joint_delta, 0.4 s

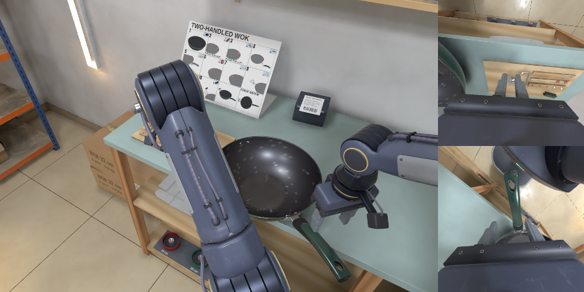R joints -52 35 8 100 -17 60 23, 293 118 182, 3 5 -100, -72 69 1, 60. L joints 47 25 -6 81 8 48 -60, 404 605 101, 31 -1 -95, 1 100 0, 17. Torso joints 529. Base. Camera -158 134 746, 64 37 -67, 50 -86 0

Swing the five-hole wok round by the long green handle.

R498544515475496518457500 L499500500501500499502500
